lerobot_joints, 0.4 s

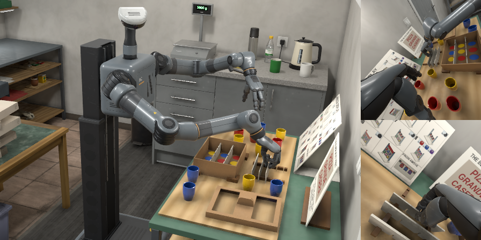R joints 57 30 -53 73 33 -68 52, 736 -92 58, 0 0 -100, 100 -1 0, 0, tips 17 38 123, 24 53 125, 6 53 124, -13 40 66. L joints 45 65 -25 110 83 -76 0, 596 206 212, -1 0 -100, -70 72 1, 96, tips 17 13 122, 29 -106 123, 6 -107 125, -13 -40 67. Torso joints 634. Base. Camera 824 -1721 878, -27 89 -37, 95 31 5
{"right_j1.pos": 57.4, "right_j2.pos": 29.6, "right_j3.pos": -52.7, "right_j4.pos": 73.3, "right_j5.pos": 33.3, "right_j6.pos": -67.7, "right_j7.pos": 52.3, "right_grip.pos": 0, "right_thumb_x.pos": 16.9, "right_thumb_y.pos": 37.9, "right_thumb_z.pos": 123.3, "right_index_x.pos": 24.0, "right_index_y.pos": 52.8, "right_index_z.pos": 125.1, "right_middle_x.pos": 5.6, "right_middle_y.pos": 53.2, "right_middle_z.pos": 124.3, "right_ring_x.pos": -13.1, "right_ring_y.pos": 40.5, "right_ring_z.pos": 66.0, "left_j1.pos": 44.9, "left_j2.pos": 64.6, "left_j3.pos": -25.2, "left_j4.pos": 109.6, "left_j5.pos": 83.2, "left_j6.pos": -75.5, "left_j7.pos": -0.5, "left_grip.pos": 100, "left_thumb_x.pos": 16.9, "left_thumb_y.pos": 12.9, "left_thumb_z.pos": 121.9, "left_index_x.pos": 29.1, "left_index_y.pos": -106.0, "left_index_z.pos": 123.5, "left_middle_x.pos": 5.6, "left_middle_y.pos": -106.9, "left_middle_z.pos": 124.6, "left_ring_x.pos": -13.1, "left_ring_y.pos": -40.4, "left_ring_z.pos": 66.7, "t1.pos": 634.5, "forward.pos": 0.0, "left.pos": 0.0, "turn_left.pos": 0.0}

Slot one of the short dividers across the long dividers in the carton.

{"right_j1.pos": 57.5, "right_j2.pos": 29.9, "right_j3.pos": -52.5, "right_j4.pos": 73.9, "right_j5.pos": 33.5, "right_j6.pos": -68.3, "right_j7.pos": 52.3, "right_grip.pos": 0, "right_thumb_x.pos": 21.8, "right_thumb_y.pos": 71.8, "right_thumb_z.pos": 104.9, "right_index_x.pos": 22.0, "right_index_y.pos": 31.3, "right_index_z.pos": 115.1, "right_middle_x.pos": 5.6, "right_middle_y.pos": 37.7, "right_middle_z.pos": 114.4, "right_ring_x.pos": -13.2, "right_ring_y.pos": 40.5, "right_ring_z.pos": 61.7, "left_j1.pos": 44.8, "left_j2.pos": 64.7, "left_j3.pos": -25.1, "left_j4.pos": 109.7, "left_j5.pos": 83.2, "left_j6.pos": -75.5, "left_j7.pos": -0.4, "left_grip.pos": 100, "left_thumb_x.pos": 16.8, "left_thumb_y.pos": 12.6, "left_thumb_z.pos": 122.0, "left_index_x.pos": 29.1, "left_index_y.pos": -106.0, "left_index_z.pos": 123.5, "left_middle_x.pos": 5.6, "left_middle_y.pos": -106.9, "left_middle_z.pos": 124.6, "left_ring_x.pos": -12.9, "left_ring_y.pos": -39.6, "left_ring_z.pos": 67.0, "t1.pos": 634.5, "forward.pos": 0.0, "left.pos": 0.0, "turn_left.pos": 0.0}
